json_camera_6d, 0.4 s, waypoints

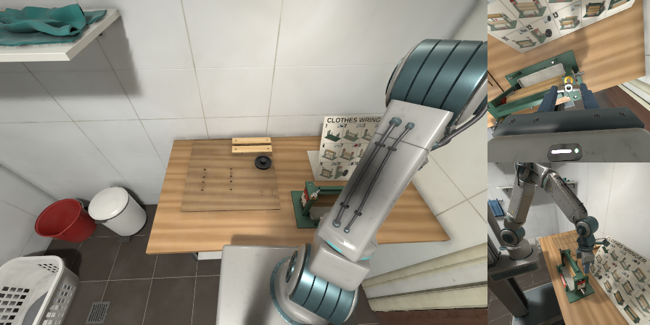R 501 44 691, 0 62 79, 97 20 -15, 45. Base. Camera 1567, 0 -62 -78
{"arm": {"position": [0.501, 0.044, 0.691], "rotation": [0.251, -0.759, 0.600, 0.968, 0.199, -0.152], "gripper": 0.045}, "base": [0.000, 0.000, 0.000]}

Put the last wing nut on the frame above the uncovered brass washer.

{"arm": {"position": [0.501, 0.046, 0.694], "rotation": [0.251, -0.761, 0.598, 0.968, 0.194, -0.159], "gripper": 0.035}, "base": [0.000, 0.000, 0.000]}
